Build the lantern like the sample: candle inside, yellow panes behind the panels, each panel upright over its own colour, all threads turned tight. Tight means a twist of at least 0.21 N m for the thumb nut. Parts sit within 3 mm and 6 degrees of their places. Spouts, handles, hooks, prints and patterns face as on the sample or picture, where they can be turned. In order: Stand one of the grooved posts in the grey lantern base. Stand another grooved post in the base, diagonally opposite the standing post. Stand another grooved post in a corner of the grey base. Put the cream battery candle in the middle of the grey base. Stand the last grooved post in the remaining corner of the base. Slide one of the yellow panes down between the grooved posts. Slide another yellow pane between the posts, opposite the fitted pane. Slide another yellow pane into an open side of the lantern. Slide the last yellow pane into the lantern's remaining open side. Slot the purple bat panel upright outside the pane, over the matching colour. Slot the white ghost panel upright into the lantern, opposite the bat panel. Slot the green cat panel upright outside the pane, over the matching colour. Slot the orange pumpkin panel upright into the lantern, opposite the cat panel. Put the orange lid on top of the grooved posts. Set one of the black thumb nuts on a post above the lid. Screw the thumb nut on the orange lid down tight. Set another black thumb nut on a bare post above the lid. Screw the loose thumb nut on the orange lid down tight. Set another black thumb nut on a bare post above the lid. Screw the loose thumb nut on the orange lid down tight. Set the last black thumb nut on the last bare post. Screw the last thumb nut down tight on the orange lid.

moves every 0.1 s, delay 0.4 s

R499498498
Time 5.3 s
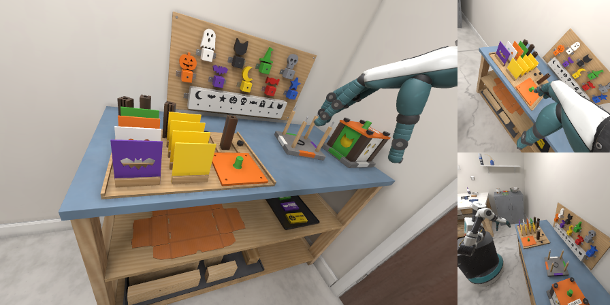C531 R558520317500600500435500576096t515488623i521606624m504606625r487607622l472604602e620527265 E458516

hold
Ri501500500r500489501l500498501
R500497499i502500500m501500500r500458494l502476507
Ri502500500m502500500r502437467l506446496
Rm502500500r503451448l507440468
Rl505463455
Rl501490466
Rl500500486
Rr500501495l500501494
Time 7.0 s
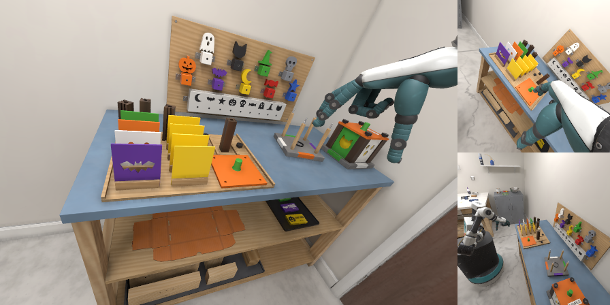C530 R556521319500600500435500576096t515488623i523606624m506606625r490541566l479539560e619527267 E458516

R499473498e503472496
R499476498501500500500e504479503
R499478499e504484507
R499478499e503481505
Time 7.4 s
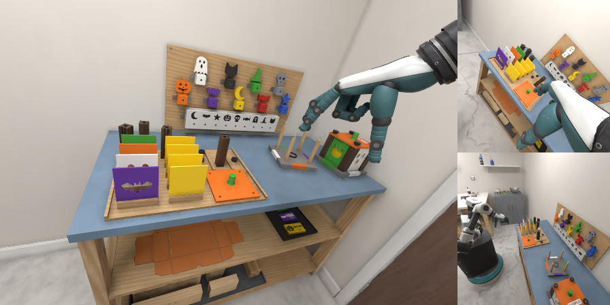C528 R551523325499600500434499575096t515488623i523606624m506606625r490541566l479539560e616526270 E458516

R498478499e503480504
R498476499e503476500
R499476499e503478502
R499478499e503481505
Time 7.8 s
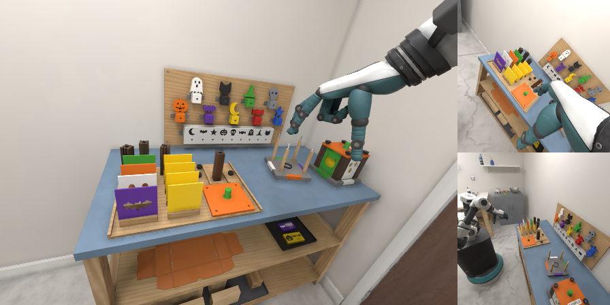C526 R546525330499600501433499575096t515488623i523606624m506606625r490541566l479539560e613528276 E458516

R498478499e503478501
R498477500e502476499
R498477499e502478501
R498478499e502478501
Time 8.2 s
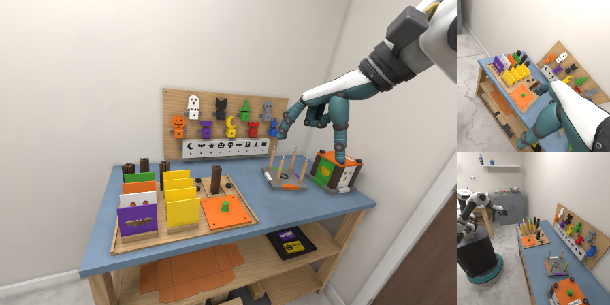C524 R542528335499600501433499574096t515488623i523606624m506606625r490541566l479539560e610528280 E458516

R498480500e502481503
R498481500500500500500e502483504
R498479500e502480501
R498477500e502476499
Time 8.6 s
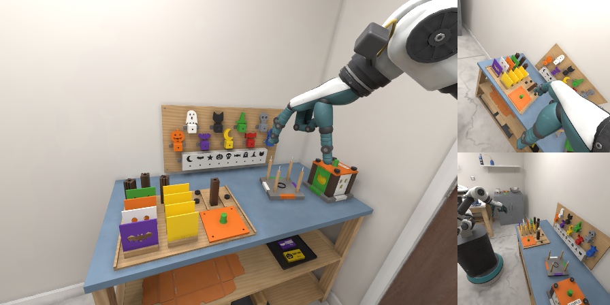C522 R538530339499600501433499574096t515488623i523606624m506606625r490541566l479539560e607527282 E458516

R498478499e502478501
R498479499e502480502
R498480500e501479501
R498481501e501480502
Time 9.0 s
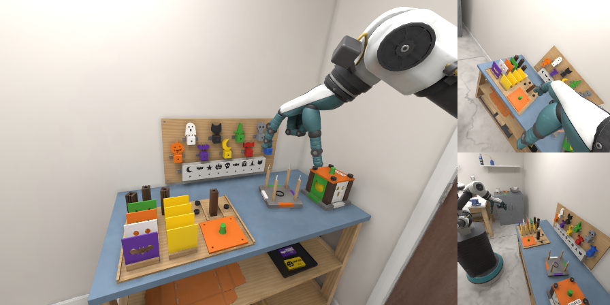C520 R534531342499600501433499574096t515488623i523606624m506606625r490541566l479539560e604526283 E458516

R497481500500500500500e501480501
R497481500e501482503
R498482500e502485506
R498484500500500499500e503491510
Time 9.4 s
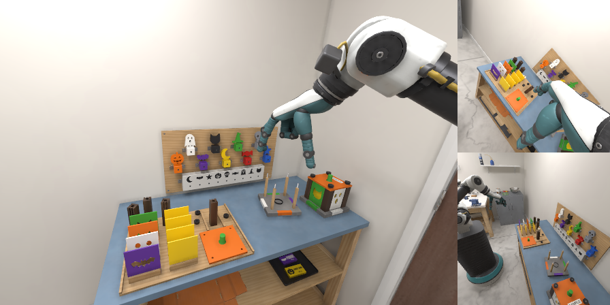C519 R532532345499600501433499574096t515488623i523606624m506606625r490541566l479539560e602525285 E458516

R497489500e503498513
R497494501e502502510
Re500504506
hold
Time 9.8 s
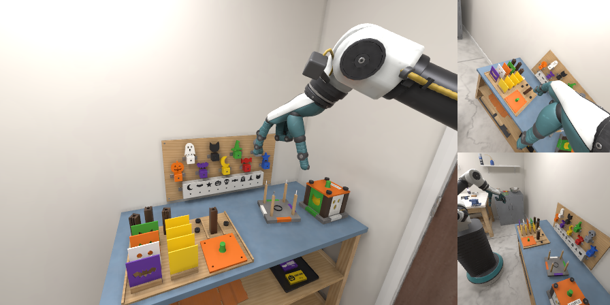C518 R529533348500600500433499574096t515488623i523606624m506606625r490541566l479539560e601525288 E458516

hold
hold
E502504
E510524
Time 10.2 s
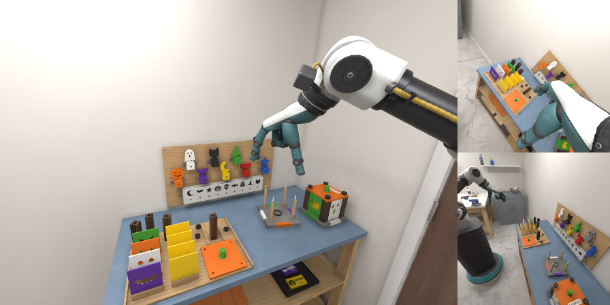C518 R528536349500600500432500574096t515488623i523606624m506606625r490541566l479539560e600529290 E458516

E523555
E536586
E543603
E543601
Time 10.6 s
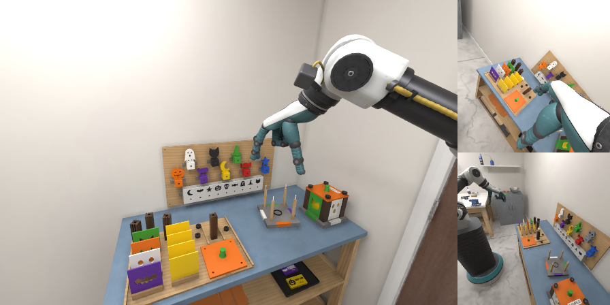C518 R529535349500600500433500574096t515488623i523606624m506606625r490541566l479539560e600528290 E458517

E533578
hold
hold
hold
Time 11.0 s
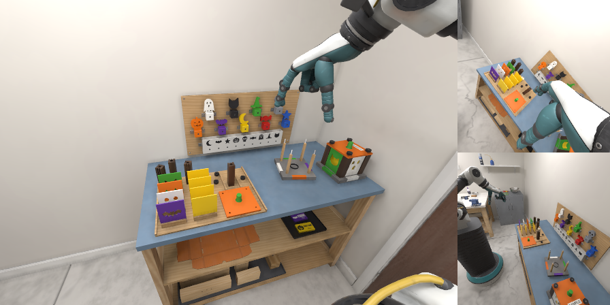C538 R546528345500600500444500583096t515488623i523606624m506606625r490541566l479539560e608520277 E466537

hold
hold
hold
hold
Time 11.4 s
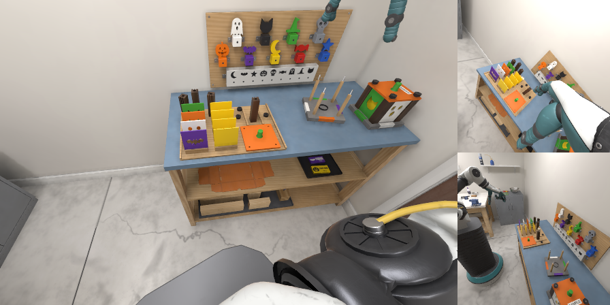C550 R556523343500600500452500588096t515488623i523606624m506606625r490541566l479539560e612516269 E471549

B502499500
B508494500
B517486499
B527478499
B535472499
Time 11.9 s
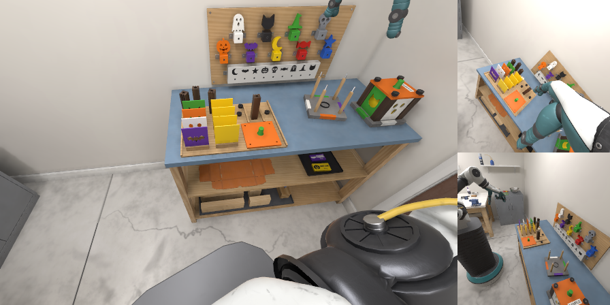C551 R556523343500600500452500588096t515488623i523606624m506606625r490541566l479539560e612516269 E471549

B542466499
B546463499
R497497498500500500500 B549461499
B549461498
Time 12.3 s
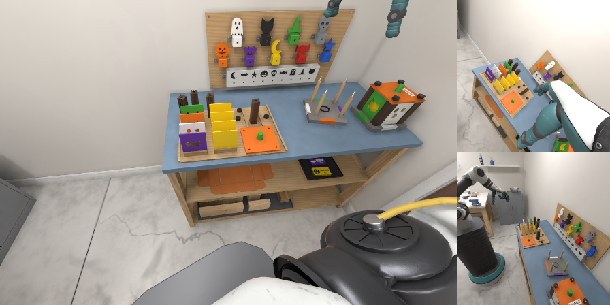C550 R557523345500600500452500588096t515488623i523606624m506606625r490540566l479539560e612516272 E471549

B547462498
R498497498 B543465499
B538470499
B530476499
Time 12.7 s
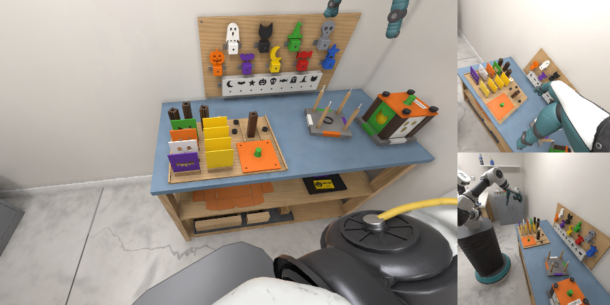C551 R556523344500600500452500588096t515488623i523606624m506606625r490540566l479539560e612516269 E471549

B522482499
B512490500
hold
hold
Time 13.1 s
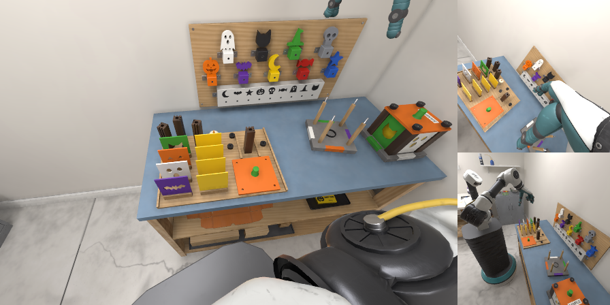C551 R556524343500600500452500588096t515488623i523606624m506606625r490540566l479539560e612516267 E471549

R498496497
hold
hold
hold
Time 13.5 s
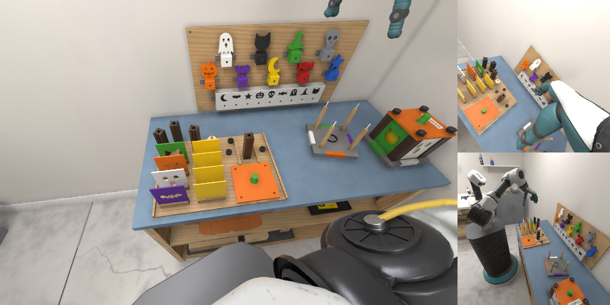C551 R556523342500600500452500588096t515488623i523606624m506606625r490540566l479539560e612516268 E471549

hold
hold
hold
hold
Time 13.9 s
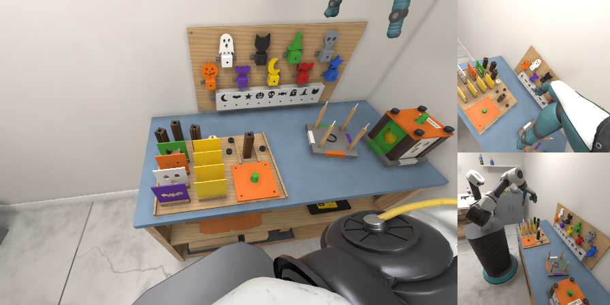C551 R556523343500600500452500588096t515488623i523606624m506606625r490541566l479539560e612516269 E471549

R499498502
R499498504501499501500
R500498506
R500497508501498501500
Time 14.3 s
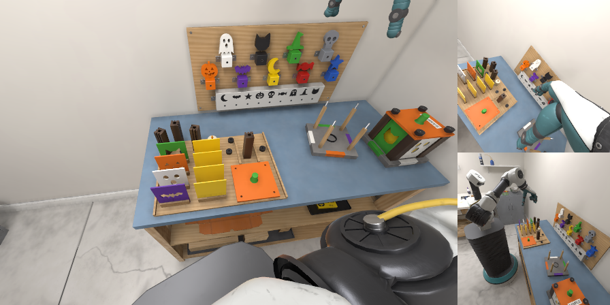C551 R556523343500600500452500588096t515488623i523606624m506606625r490540566l479539560e612516269 E471549

R501497509502498502500
R501497511503498502500
R502497515503497503500
R503498517503497503500
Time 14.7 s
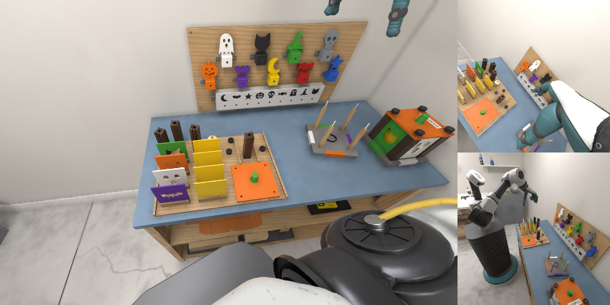C551 R557523345499600501451498587096t515488623i523606624m506606625r490540566l479539560e612518271 E471549

R503499519504497503500
R503500521504496503500
R502500523504496504500
R502502525504496504500
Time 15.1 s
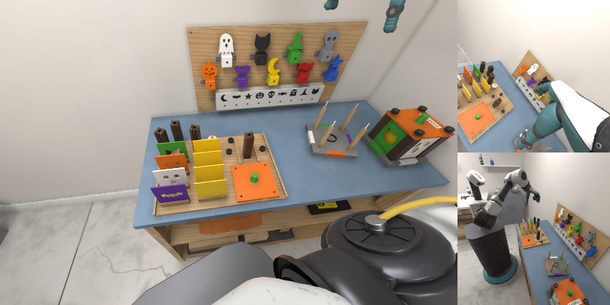C551 R559523351494600505448492585096t515488623i523606624m506606625r490540566l479539560e613524277 E471549

R502504527504497504500
R501507529504496504500e490534534
R499509530504496505500e486535536
R496511532503496505500e483533534
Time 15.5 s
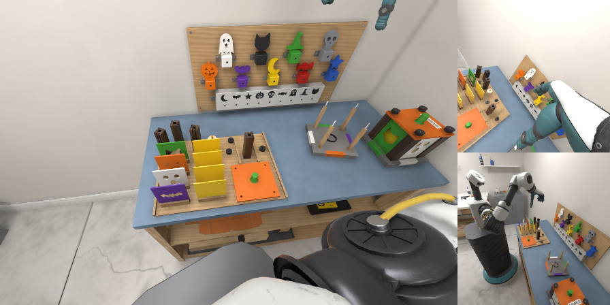C551 R560524360488599510444485581096t515488623i523606624m506606625r490540566l479539560e613533286 E471549

R494514532503496504500e481529531
R491516532502496504500e478528531
R487520533502496503500
R483522533501496503500
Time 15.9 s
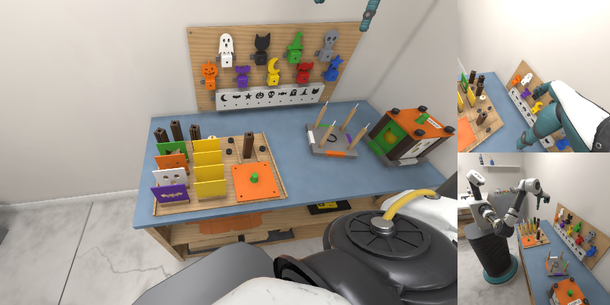C551 R560528373480597514441477577096t515488623i523606624m506606625r490540566l479539560e608546299 E471549

R479524532500495503500
R475526530500495502500
R470528528500494502500
R465529526499494501500
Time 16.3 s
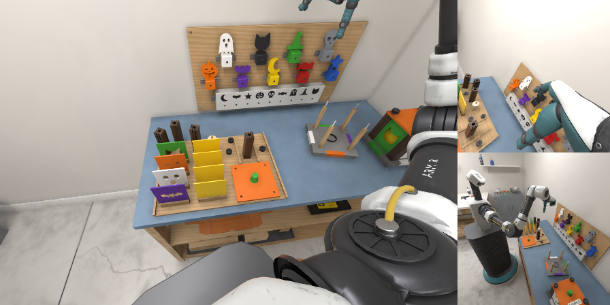C551 R556537387474595515437471573096t515488623i523606624m506606625r490540566l479539560e597558313 E471549

R460530524498493501500
R455530521499493500500
R453530517499492499500
R451529513499491498500
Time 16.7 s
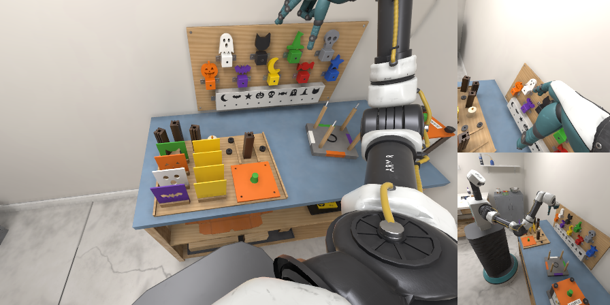C551 R544549399470595511432470567096t515488623i523606624m506606625r490540566l479539560e581568324 E471549

R447529510499491497500
R446528507499490497500
R444528503500489496500
R444527500500489495500
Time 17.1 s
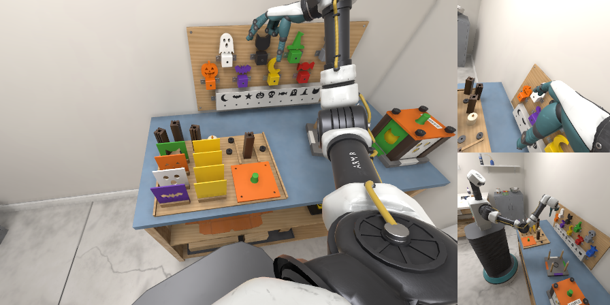C551 R524563407469595505424473559096t515488623i523606624m506606625r490540566l479539560e561574331 E471549

R444526496501488494500
R445524492501488494500
R446522489501487494500
R449520486502487494500
